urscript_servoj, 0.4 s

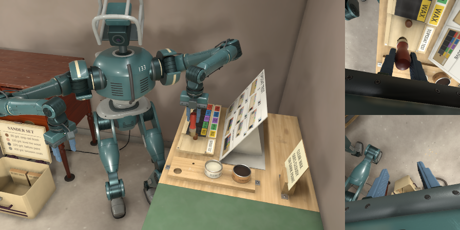R joints 88 73 -74 120 -84 103 9, 369 -321 113, -1 -1 -100, 62 -79 0, 60. L joints 127 50 -111 116 -66 88 26, 387 205 159, -1 1 -100, 56 83 0, 29. Torso joints 277. Base. Camera 1275 -233 845, -77 30 -56, 36 93 1
servoj([1.5292, 1.2808, -1.2835, 2.0935, -1.4577, 1.8012, 0.1606]) # right
rq_move(115) # right
servoj([2.2104, 0.8776, -1.9454, 2.0208, -1.1537, 1.5342, 0.4613]) # left
rq_move(189) # left
set_torso([0.277])
set_base([0.000, 0.000, 0.0000])

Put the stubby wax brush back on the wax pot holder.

servoj([1.5271, 1.2812, -1.2847, 2.0938, -1.4593, 1.7982, 0.1599]) # right
servoj([2.0958, 0.5546, -1.9333, 1.6640, -1.1359, 1.4757, 0.4101]) # left
rq_move(255) # left
set_torso([0.278])
set_base([0.000, 0.000, 0.0002])
